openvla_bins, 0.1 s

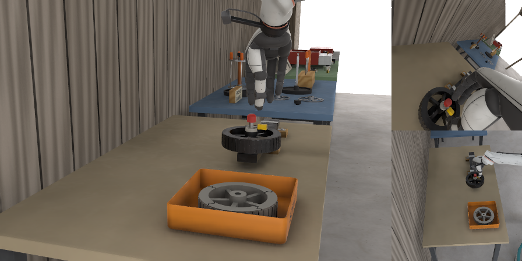R 155 -78 1167, 0 97 24, -2 -24 97, 41, tips 21 35 176, 30 98 178, 6 98 178, -18 99 173, -39 102 155. Camera 382, 0 -97 -24

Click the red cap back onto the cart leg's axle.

129 118 124 128 128 128 121 128 124 128 128 133 128 128 132 128 128 133 128 128 133 128
